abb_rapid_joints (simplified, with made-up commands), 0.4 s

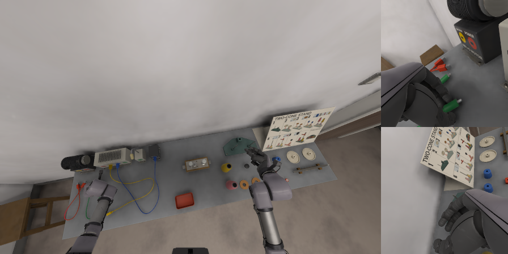R joints -30 15 133 0 -55 120, 392 -307 285, 73 53 -43, 28 -80 -53, 22, tips 15 28 124, 22 66 125, 5 65 125, -11 40 66, -27 38 59. L joints -19 27 71 -14 -59 119, 225 602 16, 9 4 -100, 19 -98 -3, 17, tips 15 -28 125, 22 -59 126, 5 -59 125, -11 -40 66, -27 -38 60. Torso joints 628. Base. Head 0 65. Camera 221 0 938, 42 0 -91, 0 -100 0
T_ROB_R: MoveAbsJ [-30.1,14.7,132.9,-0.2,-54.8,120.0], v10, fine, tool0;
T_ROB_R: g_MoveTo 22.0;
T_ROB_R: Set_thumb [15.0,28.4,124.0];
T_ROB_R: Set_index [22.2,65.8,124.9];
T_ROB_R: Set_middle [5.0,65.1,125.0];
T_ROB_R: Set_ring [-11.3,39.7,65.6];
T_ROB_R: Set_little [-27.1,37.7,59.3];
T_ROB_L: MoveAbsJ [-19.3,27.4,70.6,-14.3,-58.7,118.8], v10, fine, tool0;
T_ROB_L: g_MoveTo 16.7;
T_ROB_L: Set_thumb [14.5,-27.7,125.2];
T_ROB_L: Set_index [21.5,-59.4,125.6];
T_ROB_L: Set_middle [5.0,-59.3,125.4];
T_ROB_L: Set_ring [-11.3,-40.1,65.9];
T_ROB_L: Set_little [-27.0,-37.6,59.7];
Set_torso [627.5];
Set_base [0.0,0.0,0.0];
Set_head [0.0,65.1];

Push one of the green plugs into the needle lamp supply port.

T_ROB_R: MoveAbsJ [-30.2,14.9,132.9,-0.2,-54.8,120.2], v10, fine, tool0;
T_ROB_R: g_MoveTo 21.7;
T_ROB_R: Set_thumb [15.0,27.8,124.0];
T_ROB_R: Set_index [22.1,66.2,125.2];
T_ROB_R: Set_middle [5.0,65.0,125.1];
T_ROB_R: Set_ring [-11.5,39.8,65.4];
T_ROB_R: Set_little [-27.4,37.8,58.6];
T_ROB_L: MoveAbsJ [-19.1,26.9,69.8,-15.2,-58.4,119.2], v10, fine, tool0;
T_ROB_L: g_MoveTo 0.0;
T_ROB_L: Set_thumb [15.0,-35.4,124.2];
T_ROB_L: Set_index [20.4,-51.6,125.7];
T_ROB_L: Set_middle [5.0,-52.8,125.4];
T_ROB_L: Set_ring [-11.3,-39.3,66.0];
T_ROB_L: Set_little [-27.0,-37.6,59.0];
Set_base [-0.1,0.2,0.0];
Set_head [-0.1,65.1];
